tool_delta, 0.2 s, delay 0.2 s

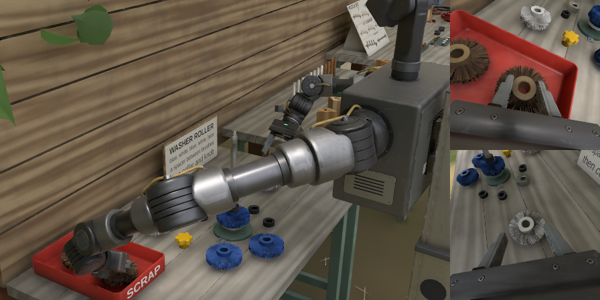R 172 806 1790, -48 64 -59, -78 0 63, 66. L -277 862 1221, 18 64 75, 97 1 -25, 41. Camera 914, 0 41 91, 100 0 0

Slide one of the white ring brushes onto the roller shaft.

R494499577500499501501 L498500501500499500525
